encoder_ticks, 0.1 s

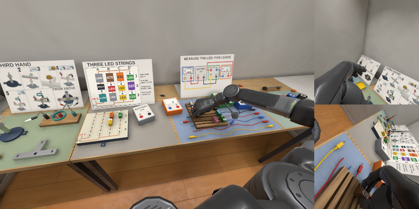R joints 85 91 -101 93 129 -47 -99, 409 -474 47, 32 -10 -94, 30 95 0, 17, tips 15 28 124, 23 61 125, 6 61 125, -10 40 66, -21 39 59. L joints 62 75 -11 134 49 -95 99, 434 368 441, 77 -22 -60, -50 -79 -35, 96, tips 15 12 123, 21 -106 124, 4 -106 125, -13 -107 122, -28 -104 102. Torso joints 265. Base. Head -25 40. Camera 99 -37 560, 65 -33 -69, -43 -90 3
3016,3080,900,3109,3521,1516,926,17,15,28,124,23,61,125,6,61,125,-10,40,66,-21,39,59,2754,2897,1926,3573,2601,969,3177,96,15,12,123,21,-106,124,4,-106,125,-13,-107,122,-28,-104,102,265,0,0,2048,1758,2504

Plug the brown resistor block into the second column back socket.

3041,3098,942,3132,3482,1467,986,16,15,28,125,24,56,125,7,61,125,-10,40,66,-21,39,59,2753,2897,1926,3573,2602,969,3177,96,15,12,123,21,-106,124,4,-106,125,-13,-107,122,-28,-104,102,265,0,0,2048,1760,2503
